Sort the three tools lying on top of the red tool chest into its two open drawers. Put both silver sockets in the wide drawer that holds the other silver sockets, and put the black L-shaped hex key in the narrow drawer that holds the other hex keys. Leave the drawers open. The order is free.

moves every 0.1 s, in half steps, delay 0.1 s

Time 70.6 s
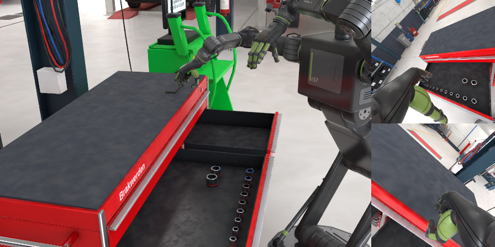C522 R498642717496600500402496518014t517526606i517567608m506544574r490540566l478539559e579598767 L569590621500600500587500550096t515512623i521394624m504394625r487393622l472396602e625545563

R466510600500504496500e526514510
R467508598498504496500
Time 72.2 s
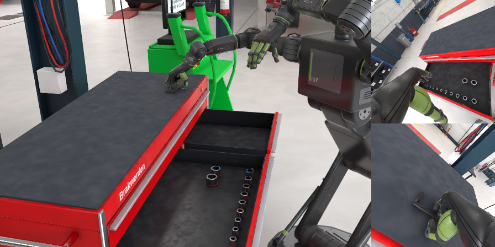C522 R488654742499600500402499521014t517527606i518567607m506544575r490540566l478539559e582600769 L569590621500600500587500550096t515512623i521394624m504394625r487393622l472396602e625545563

R504506500
hold
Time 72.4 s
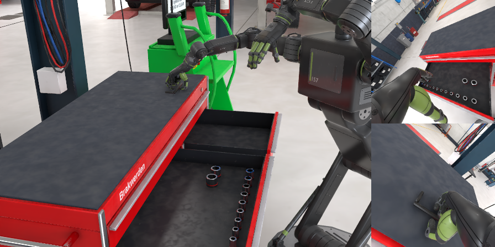C522 R488654741499600500402499521014t517527606i518568607m506544575r490540566l478539559e582600769 L569590620500600500587500550096t515512623i521394624m504394625r487393622l472396602e625545563

R503506501501500497500
Rt500499501i499500501
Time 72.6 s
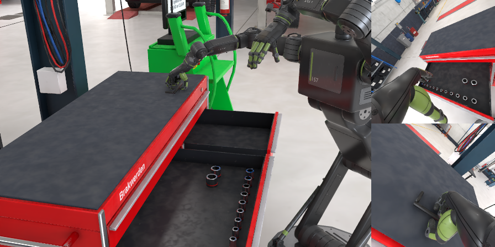C522 R488654742499600500402499521014t517527606i518567607m506544575r490540566l478539559e582600769 L569590621500600500587500550096t515512623i521394624m504394625r487393622l472396602e625545563

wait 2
R504504500
R504502500t500504500i500496501
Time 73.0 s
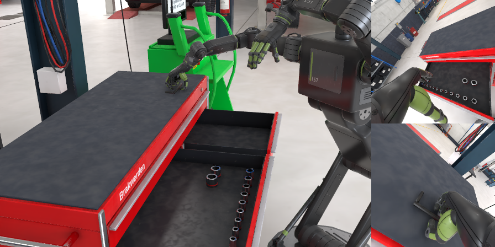C522 R488654741500600500402500521014t517527606i517567607m506543575r490540566l478539559e582600769 L569590621500600500587500550096t515512623i521394624m504394625r487393622l472396602e625545563

hold
Rt501505500
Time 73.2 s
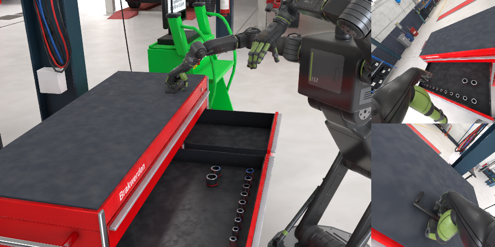C522 R488654742500600500402500521010t517529606i518564607m506543575r490540566l478539559e582600769 L569590621500600500587500550096t515512623i521394624m504394625r487393622l472396602e625545563

Ri501496500
Ri500496501
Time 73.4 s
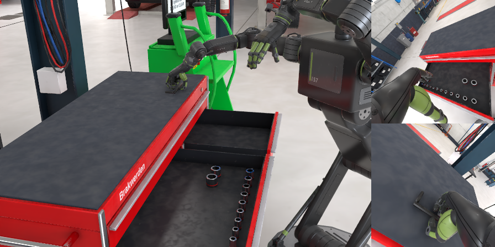C522 R488654742500600500402500521007t517531606i518563607m506543575r490540566l478539559e582600769 L569590621500600500587500550096t515512623i521394624m504394625r487393622l472396602e625545563

Ri500496501
Rt500502501i500496501
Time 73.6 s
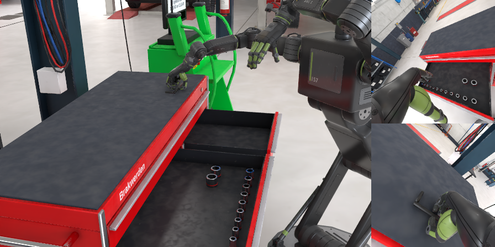C522 R488654742500600500402500521005t518532606i518560607m506543575r490540566l478539559e582600769 L569590621500600500587500550096t515512623i521394624m504394625r487393622l472396602e625545563

Rt500503500i501496500
Rt500499500i501496500
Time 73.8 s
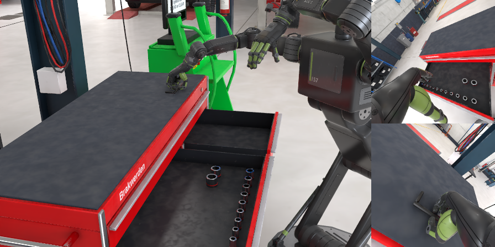C522 R488654742500600500402500521003t518533607i518558608m506543575r490540566l478539559e582600769 L569590621500600500587500550096t515512623i521394624m504394625r487393622l472396602e625545563

Ri501495501
Ri500496501
